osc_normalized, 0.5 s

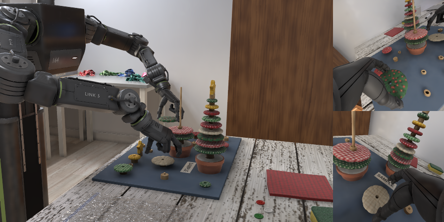R 534 -136 61, -5 33 -94, 98 18 1, 81, tips 12 -8 104, 19 86 105, 5 86 105, -8 34 56, -18 33 51. L 451 186 86, -6 -34 -94, -98 18 0, 73, tips 12 2 104, 20 -84 106, 6 -85 106, -8 -33 50, -18 -33 45. Base. Camera 843 -1085 409, -29 93 -22, 95 30 1

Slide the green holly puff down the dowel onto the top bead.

[0.000, 0.000, 0.000, 0.000, 0.000, 0.000, -1.00, 0.000, 0.000, 0.000, 0.000, 0.000, 0.000, 0.000, 0.000, 0.000, 0.000, 0.000, 0.000, 0.000, 0.000, 0.000, 0.166, -0.323, 0.615, 0.000, 0.000, 0.000, -0.46, 0.000, 0.000, 0.000, 0.000, 0.000, 0.000, 0.000, 0.000, 0.000, 0.000, -0.006, -0.010, -0.002, -0.006, -0.003, 0.000, 0.000, 0.000]
